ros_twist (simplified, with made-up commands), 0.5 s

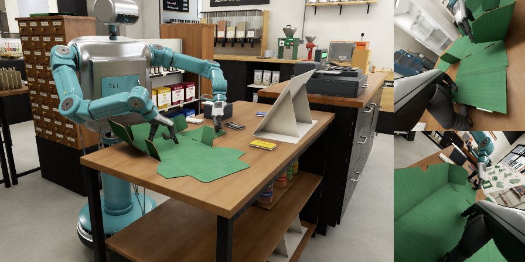R 555 -36 12, 2 -2 -100, 9 100 -1, 72, tips 16 -11 122, 15 108 123, 6 44 74. L 552 260 4, 12 2 -99, -69 72 -7, 26, tips 17 -19 106, 16 -75 107, 6 -44 74. Base. Camera 1520 -668 425, -73 61 -30, 64 77 0

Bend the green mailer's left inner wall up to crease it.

right_twist: {linear: {x: 0.000, y: 0.000, z: 0.000}, angular: {x: 0.00, y: 0.00, z: 0.00}}
right_gripper: {position: 0.068}
right_thumb: {thumb_x: 0.000, thumb_y: 0.000, thumb_z: 0.000}
right_index: {index_x: 0.000, index_y: 0.000, index_z: 0.000}
right_middle: {middle_x: 0.000, middle_y: 0.000, middle_z: 0.000}
left_twist: {linear: {x: -0.001, y: -0.055, z: 0.022}, angular: {x: -0.13, y: 0.13, z: -0.01}}
left_gripper: {position: 0.015}
left_thumb: {thumb_x: 0.000, thumb_y: -0.001, thumb_z: 0.001}
left_index: {index_x: 0.000, index_y: 0.000, index_z: 0.000}
left_middle: {middle_x: 0.000, middle_y: 0.000, middle_z: 0.000}
cmd_vel: {linear: {x: 0.000, y: 0.000}, angular: {z: 0.002}}
